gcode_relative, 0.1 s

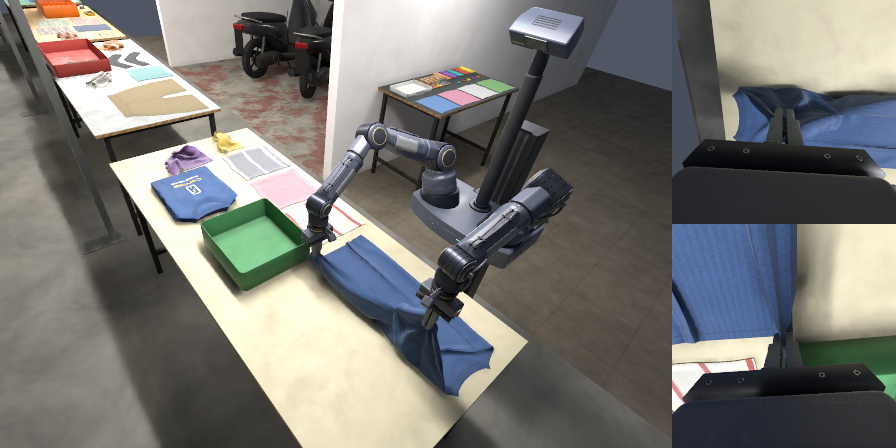R 626 -253 73, 0 0 -100, 100 0 0, 5. L 628 247 207, 11 0 -99, 0 -100 0, 4. Base. Camera 1254 502 1045, -53 -56 -64, -77 64 8

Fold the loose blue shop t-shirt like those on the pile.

T1 G91 G1 X-1.0 Y-0.6 Z0.1 A0.0 B0.0 C0.0 S4.4
T2 G91 G1 X-9.1 Y0.3 Z-1.3 A0.0 B-0.4 C0.0 S0.0
